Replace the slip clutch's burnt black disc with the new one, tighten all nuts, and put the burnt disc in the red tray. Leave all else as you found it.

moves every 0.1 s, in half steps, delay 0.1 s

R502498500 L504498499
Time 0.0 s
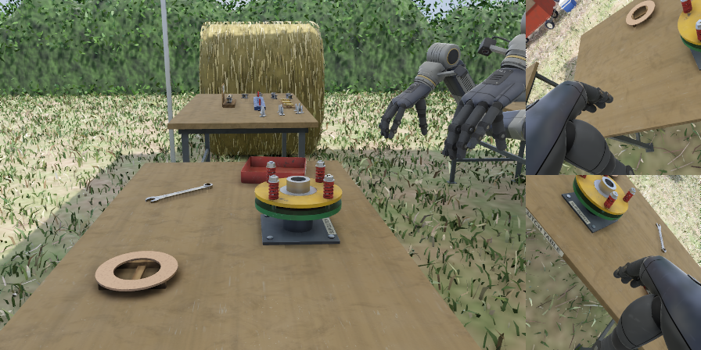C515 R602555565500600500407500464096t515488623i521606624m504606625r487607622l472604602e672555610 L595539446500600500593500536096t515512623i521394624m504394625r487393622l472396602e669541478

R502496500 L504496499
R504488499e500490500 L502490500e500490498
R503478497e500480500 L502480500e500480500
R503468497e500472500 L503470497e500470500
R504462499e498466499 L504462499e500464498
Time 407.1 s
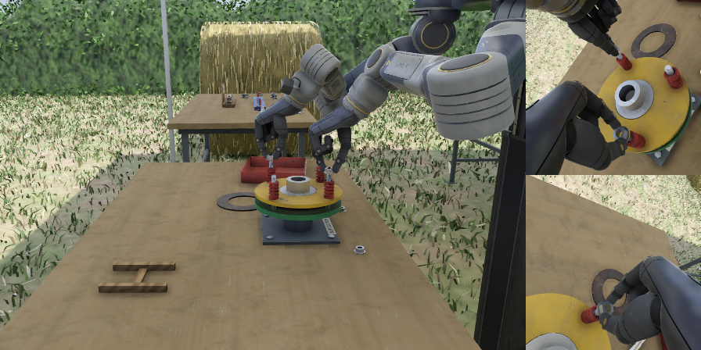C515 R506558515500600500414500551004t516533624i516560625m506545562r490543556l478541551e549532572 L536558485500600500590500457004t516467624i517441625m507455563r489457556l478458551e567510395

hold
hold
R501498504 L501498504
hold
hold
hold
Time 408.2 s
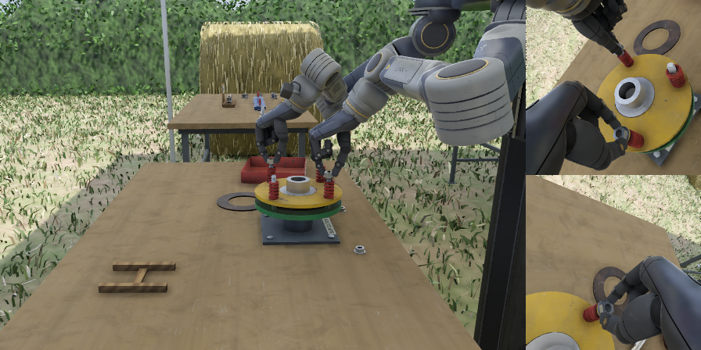C515 R506560515500600500415500552004t516533624i516560625m506545562r490543556l478541551e550533572 L536560485500600500592500461004t516468624i517441625m507455563r489457556l478458551e567512396

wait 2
Rt502513496i501487496
Rt501504499i501496499
Rt500499500i500501500
R502500501t500498500i500502500
Rt500497500i500502500
Rt500496500i500503500
Rt500496500i500505499m500499505r500498504l500500503 Lt503484495
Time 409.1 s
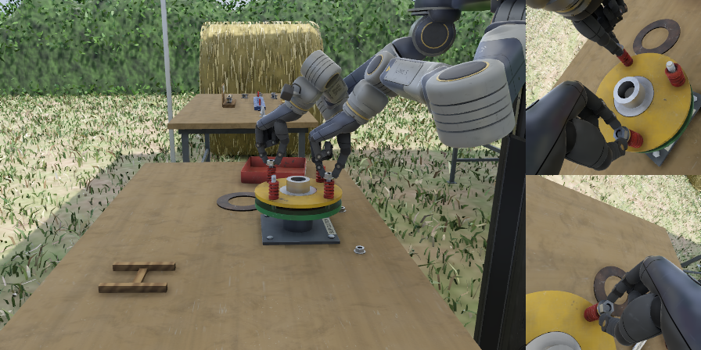C515 R506561515500600500415500552009t516531624i516563626m507545562r490543556l478541551e551533572 L536561485500600500592500461004t516468624i517441625m507455563r489457556l478458551e568513396

Rm500499506l500499503
Rt499498501i499502500m500500506r500498507l501498506
Rm500500506r500500504l500499503
Rt500499500m500500506r500500504l500500503
R502498500500494500500m500499504l500500502 L502500501500506500500
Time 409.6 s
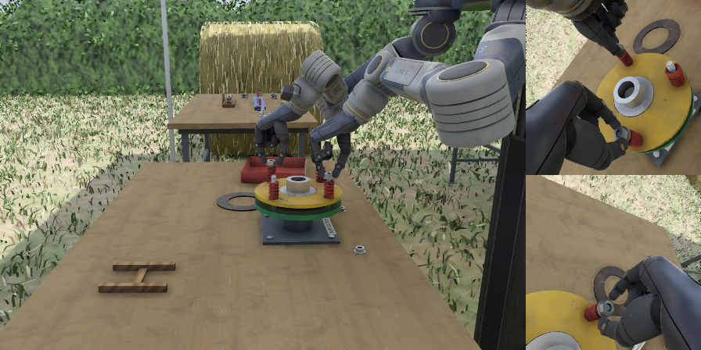C515 R506561515500600500415500552014t515527625i515568626m507544571r490541563l478540556e551533572 L536561485500600500592500461004t516468624i517441625m507455563r489457556l478458551e568513396

R502498500500482500500m500500502r500500502 L502500501500518500500
R502498501500456500500r500500502l501500501e511496545 L502502501500546500500e522460470
R501500504500430500500l501500501 L504502501500574500500
R501500504500424500500r500499501 L504502501500580500500e511406470
R502498501500430500500 L504502501500574500500
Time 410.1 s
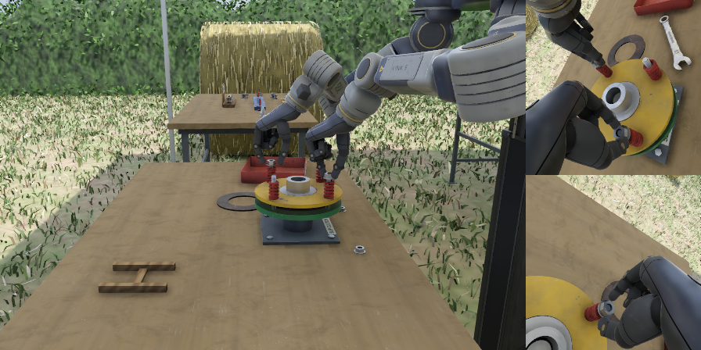C515 R506561515500600501401500515014t515526624i515568626m507543574r490541566l479540559e554533581 L536561485500600500568500427004t518467624i517440626m507455563r489457556l478458551e571504390

R502498501498436500500e524490556 L502502500500566498500
R502498501498438500500 L502502500500566498500t500486495
R502498501500436500500 L504502499500568500500e488518509
R502498500500434500500 L504500499502572500500
R502500500500430500500 L503502497502578500500e473544525
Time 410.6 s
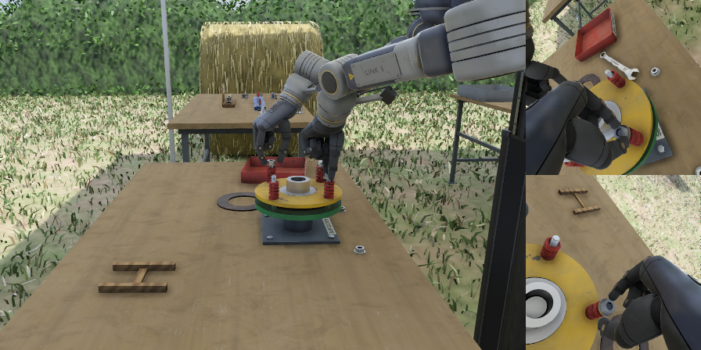C515 R506561515500600500411500454014t515526624i515568626m507543574r490540566l479539559e560530596 L536561485500600499511499401004t519467624i517440626m507455563r489457556l478458551e569493390

R502500500500420500500 L503502497500588500500t498486495i502517493
R500500502500412500500 L503502497498594499500e440520558
R500500500500408500500 L503502497498598499500
R501498498500406500500 L501500498500600500500t499488496e436500575
R503498497500404498500 L501500496500602500500
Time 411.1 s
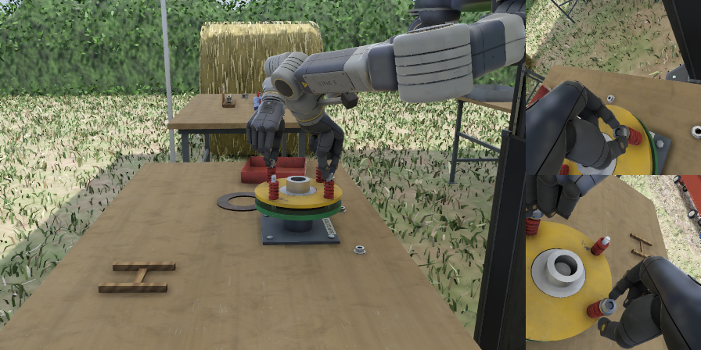C515 R506561515500600501471501404015t515526624i515568626m507543574r490540566l479539559e559524600 L536561486500600500432500427003t517466623i515439625m507455563r489457556l478458551e557501402

R503498497500400498500 L501502496498606500500e442488590
R503498497498398500500 L501502496498608500500
R503498497498398500500 L501500496498604500500e459482586
R503500497500398500500 L499500496498566500500
R501498498500402500500 L499500494496524501500
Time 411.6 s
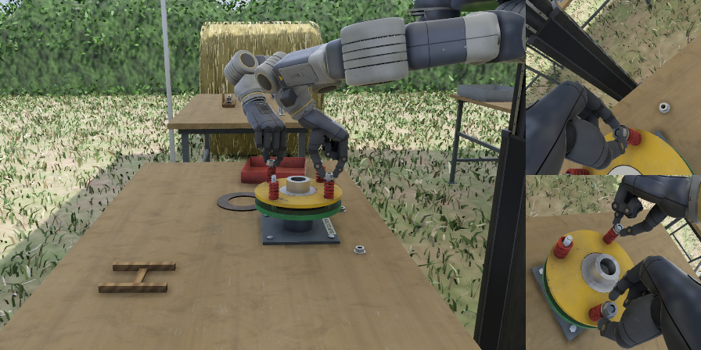C515 R506561515500600500562500421015t515526624i515568626m507543574r490540566l479539559e546516585 L536561486501600501401501513004t517466623i515439625m507455563r489457556l478458551e544498425

R501498498500438500500
R501498498502478501500
hold
R502500501500500500500 L500500498
hold
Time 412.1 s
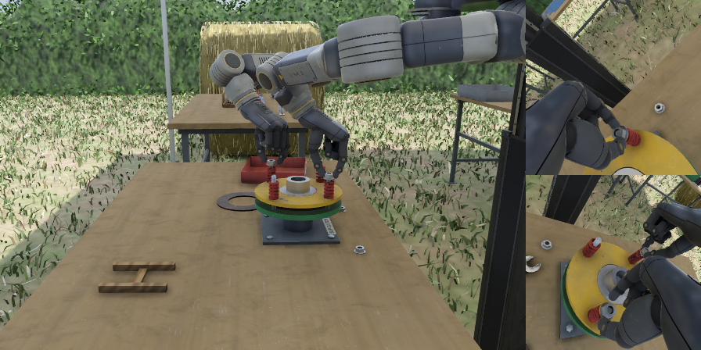C515 R506561515500600500586500450015t515526624i515568626m507543574r490540566l479539559e540511572 L536561486501600500401501517004t515466623i515439625m507455563r489457556l478458551e542497428

Rt500503500i500496500 Lt501490497i503515495
R499502496t500504500i500494500 L499500496500500502500t500496499i501506499
R497504495t500504500i501494500 Lt500501500i500499500
R497502497500506502500t500504500i501494500e498494499 L499500496498494500500t500502500i499498500
R500500498500518502500t500504500i500499499e501498514 L500500498498484500500t500503500i499498499
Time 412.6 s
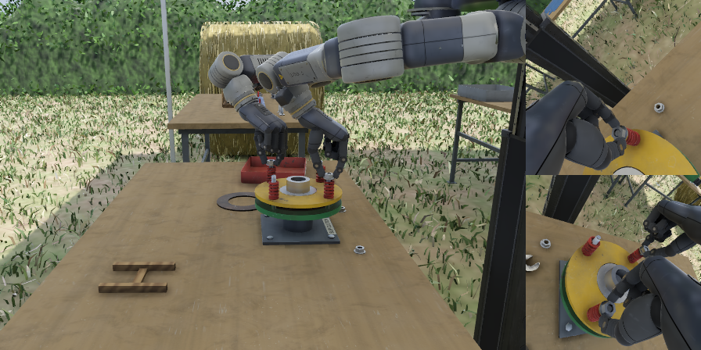C515 R506561514500600500586499449008t515530624i516563626m507543574r490540566l479539559e539511571 L536561485500600500401500517006t514467623i515437626m507455563r489457556l478458551e543497427

R500500500500552500500t500504500i500499499 L502502500500450500500t501504500i500497499
R500502502500588500500t500501500i500495499 L502500500500416502500t500503500e530518435
R502502501500606500500t501506498i501489498m500500499r500500499l500500499 L502498500500400500500i500498500e542514420
R505500503500608500500m500500497r500500497l500500498 L504498501500396500500e551510415
R505502503500606500500t503506498 L504498501500400500500
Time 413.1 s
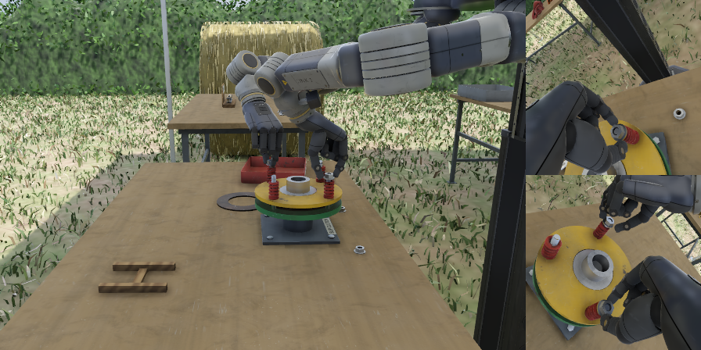C515 R505561514500600501535500406005t513532624i515561626m507544573r490540565l479539558e547517586 L536561485500600500412500452012t515471623i515433625m507455563r489457556l478458551e549500414

R505502503500602500500m500500497r500500497l500500498 L504498499500404500500m500501503r500501502l500501501e559506428
R506502501498598500500r500501498e549540533 L502498500500406500500t500502500m500501506r501504504l501502505e558492434
R506502501499596502500e546564503 L502500500500408500500t500502501m500501507r500501505l500501504
R506500501500592500500 L502500501500414502500m500500507r500501503l500501503
R506500499500580500500t504508499m500500499r500500499l500500499 L502498501502426501500r500499504l501501504e530454472
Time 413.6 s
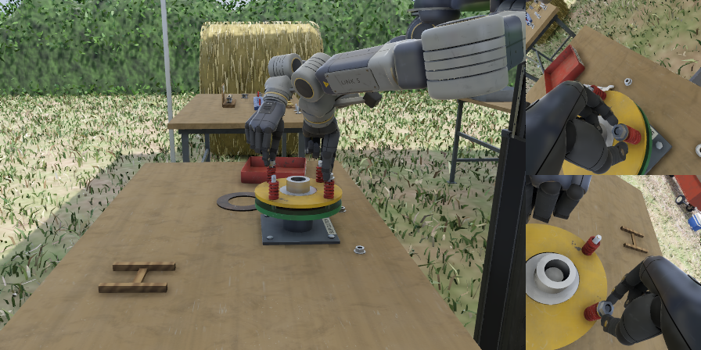C515 R505561515500600500445500417005t513532624i515560626m507544570r490541562l479540556e561529598 L536561485500600499484499401013t514473624i515433625m507457570r490459560l478460555e564499395

R505502497500572500500t505509498i501491497m500500498l500501499 L502498500500432500500t501501500l501501504e513432486
R505502497500568500500t505510497i501490497m500500498r500501498l500501499 L502500500500434500500m499500502r500499503
R505500497500564500500t506512497i502489497m500500498l501501499 L502500501502440500500r500500502e500456502
R505500495500560500500t506513496i502488496m500500498r499501498l501500498 L504498501502444500500l500500501e505512497
R505500495500558500500t506514496i502487496m500500498l500500498e486506477 L504500499500444500500r500501501e514574488
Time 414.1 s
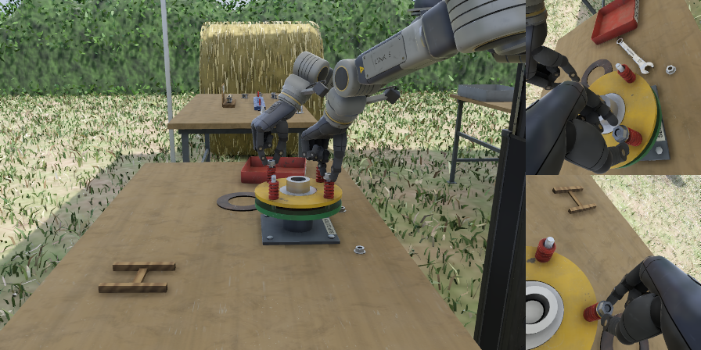C515 R505561515500600500405500468004t513532624i516559626m507544568r490542560l479541555e562534592 L536561485501600499544499410014t515474624i515433625m506457574r490459565l479461559e569484391

R504502493500568500500t506516495i502486495m500500498r500501498e478514442 L500500498500434500500r500501501e514616497
R504502493502582500500e465510424 L498498499498420500500
R504500493500586500500t507517494i503485494m500501498r500501498l500501499e460496421 L498498499499416502500
R502500491500574502500t508518494m500501498 L498498499500428502500e468566547
R502500491500562500500 L500500498500440502500
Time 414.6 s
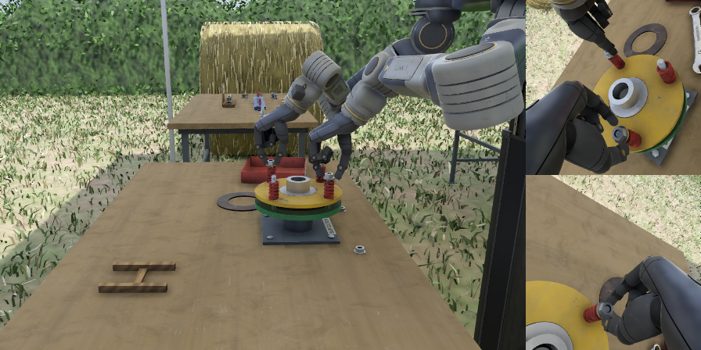C515 R506561515500600500407500537004t512533624i516558625m507545565r490543557l478541552e554536577 L536561486500600500590500457014t515474624i515433625m506457574r490460566l478461560e568507394

R502500489500554500500e467470457 L501500498498446500500
R500500490500546500500e447424484 L502500500498456500500
R498500492500528500500e460436497 L502502500498476500500
Rt511517495m500500499r500500499l500500499e485474497
R498500492 L501500496
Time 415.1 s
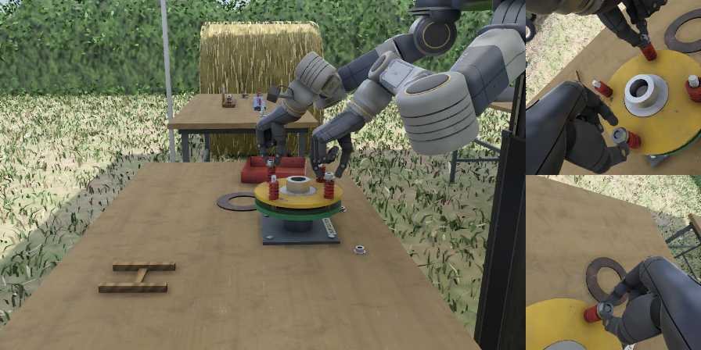C515 R506561515501600501428500570004t511533624i516559625m507545564r490543557l478542552e545526569 L536561486500600500600500494014t515474624i515433625m506457574r490460566l478461560e561518405

L500500498500500500500
Rt507511497i501489497 L500500498500504500500t500496500i500504500
Rt501503499i500497499 L501502498500516498500
R498500492499498502500t499499500i500501500 L503502497500526498500t500496500i500505500
R499500494499492502500t500498500i500502500 L503502497502524500500t499496500i500505500
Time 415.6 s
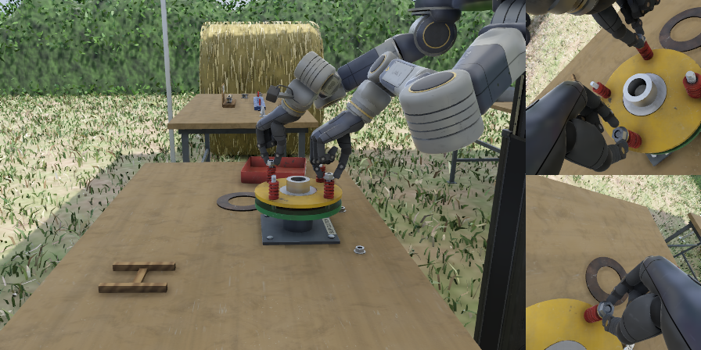C515 R506561515501600501428500570005t510532624i516560626m507545563r490543556l478542551e545525569 L536561485500600499599500486009t515471624i515436625m506457574r490460566l478461560e562517404

R501500496500474500500t502497500i501502500 L504500499502528501500i500505500e520478471
R501500498500438500500t503495500i500505499m500500502r500500501l500500501 L504500499500558500500t499499499i500502499
R502500501500412500500t504495500i500505499m500499505r500497503l501498503e521486587 L504502501498586499500t500494498i501507497m500500498r500500499l501499499
R505498503500408500500t503497500m499500506r500498506l501498505 L504502501500588500500m500500497r500500497l501499498
R505498503500414500500t502500500i499501500m499500506r500499504l501499503 L507500502502582500500t500495499m500500497l501500497e513410476
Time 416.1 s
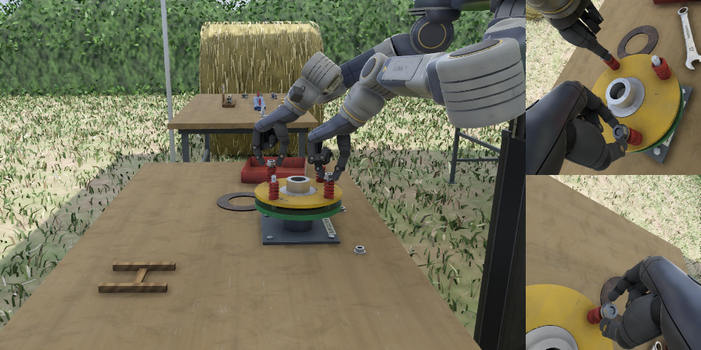C515 R505562514500600501403500525015t513526624i516567625m507544566r490541558l478540553e547524580 L536561485500600499578499437006t515468624i515438625m506456573r490460565l479461559e569506392

R502500501500422500500m500500502r500500502 L506500501501574498500m500500497r500500497l500500498e492404494
R500498502498430500500m500500502r500500502l500500502 L502502500502566500500t501496499i501508498m500500497r500499498l500500498
R502498501498436499500m500500502 L502502500502562500500t502495499i502510498r500499498l500499498
R504498499500434500500r500500502e516474541 L504502499500564500500t501493498i502510497m500500498r500499498e488520509
R502500500500426500500m500500502r500500502l500500502e509458539 L506502501500570498500t500492498i502511497m500500498l500499498
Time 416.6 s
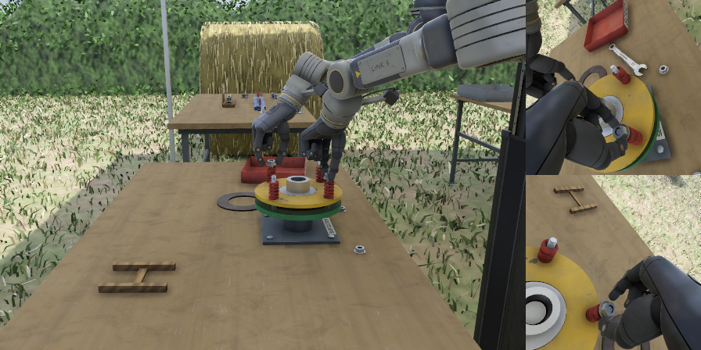C515 R506562514500600500410501457015t514526624i515568625m506544571r490541563l478540557e556520598 L536561485499600500524500403005t516467624i516438625m506456569r490459561l479460555e570489390

R500500502500422498500m500500502r500500502 L506502501500576498500t500490497i502513496m500500497r500499498
R500498502500422498500r500500502 L506502499500578498500t501490497i502514496e465544533
R500496500498422500500l501500501 L506502499500578498500t501488496i502515495m500499498r500499498l500500499
R502498500498420500500m500500501 L506502499500578498500t502487496i503516494m500499498l500499498e452518549
R503500497500414500500 L505502497500580498500t502486496i503518494r499500498
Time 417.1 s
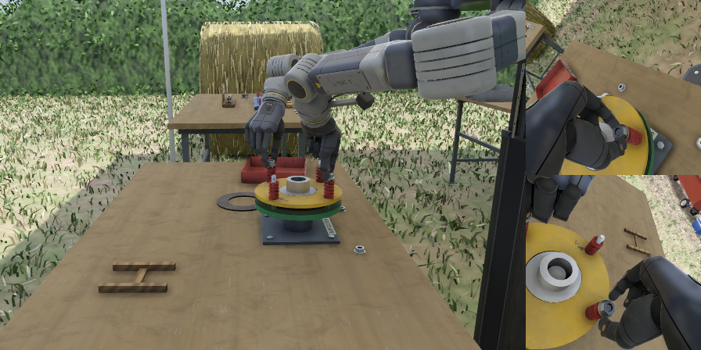C515 R505562515500600500462500408014t514526624i515567625m506544573r490540566l479539559e557512604 L536561486500600501455500411005t515467624i515439625m506455566r490458558l478459553e562499397

R503498497500408500500 L505502497498586500500e444500567
R503498497500402500500 L505502495498592500500i503517494m500500498r500499499l500500499e443492578
R503498497500398500500 L503502495498598500500
R501498498500396500500 L503502495498602500500e451488588
R501500498500396500500e449462399 L502502493496600501500
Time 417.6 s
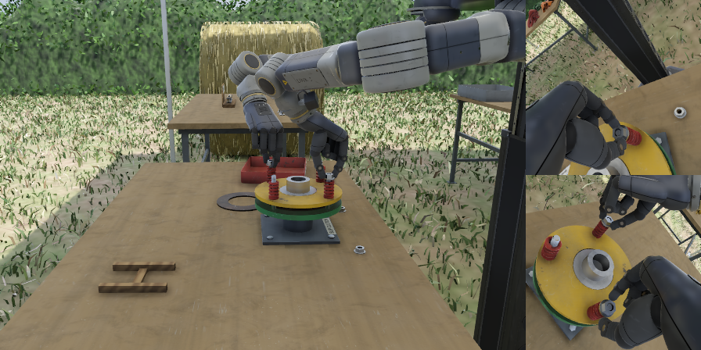C515 R506562514500600500550500413014t514526624i515567625m506544574r490541566l479539559e546512589 L536561486500600501403500476004t514467624i516440625m506455563r490457556l478458551e548499415

R503498497500426500500 L501502494496570501500
R502496500500468500500 L501502494498530500500t504485495r499500499
R502498500
hold
hold
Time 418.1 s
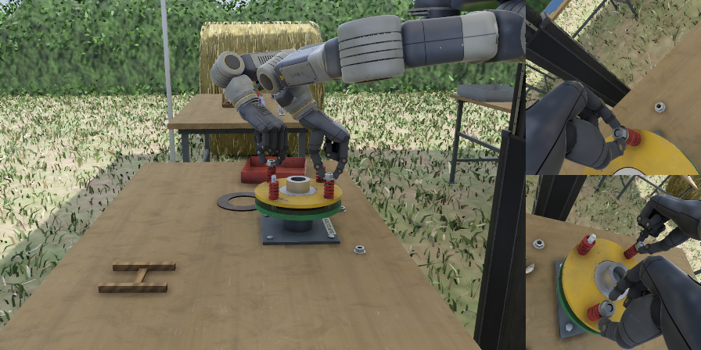C515 R506561514501600500582499443014t514527624i515567625m506544574r490541566l479539559e539506575 L537561486500600501402500517004t514467624i516440625m506455563r489457556l478458551e543497427

hold
hold
R501502498 Lt506485495i502516494
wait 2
R501498498500486502500 Lt505487496i503514495
R503496497500476502500t501504500i500496500 Lt502494498i501507498
